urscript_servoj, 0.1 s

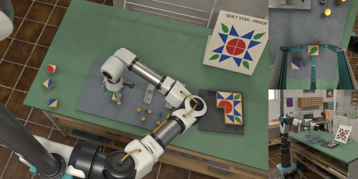R joints 73 36 -76 110 -105 98 101, 431 -62 29, 0 -1 -100, -87 49 0, 40, tips 0 -27 199, 24 14 199, -21 13 198. Torso joints 327. Base. Camera -72 -283 1333, 39 10 -91, 25 -97 0
servoj([1.2675, 0.6295, -1.3265, 1.9245, -1.8368, 1.7024, 1.7578])
rq_move(196)
set_thumb([0.000, -0.027, 0.199])
set_index([0.024, 0.014, 0.199])
set_middle([-0.021, 0.013, 0.198])
set_torso([0.327])
set_base([0.000, 0.000, 0.0000])

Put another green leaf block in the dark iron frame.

servoj([1.3114, 0.6535, -1.2910, 1.9389, -1.7788, 1.7434, 1.7434])
rq_move(218)
set_thumb([0.000, -0.020, 0.197])
set_index([0.015, 0.006, 0.196])
set_middle([-0.014, 0.008, 0.196])
